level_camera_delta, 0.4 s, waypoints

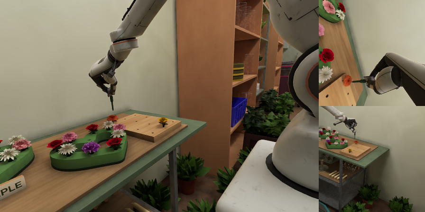R -236 111 807, 4 79 61, -95 -15 27, 0, tips 21 56 176, 23 75 178, 9 62 92, -14 58 82, -30 58 74. Base. Camera 318, -1 24 97, 100 6 0

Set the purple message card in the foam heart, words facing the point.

R476498405499523503500t501510497i502491497m500503497r500502498l500501498 B500500500
